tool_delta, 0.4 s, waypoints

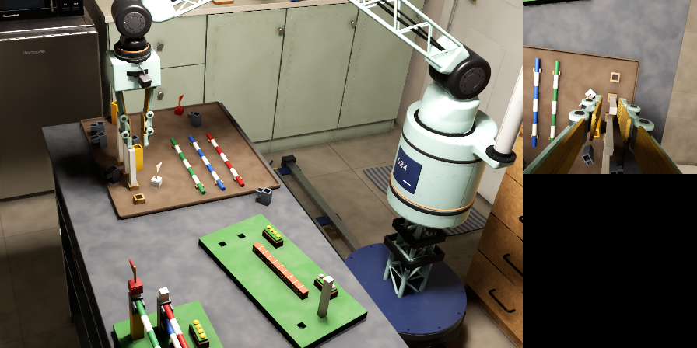R -254 935 1456, 1 100 -1, -92 1 -40, 30. Base. Camera 1122, 5 58 82, 100 -9 0

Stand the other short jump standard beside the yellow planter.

R480509500499499500500 B500500500
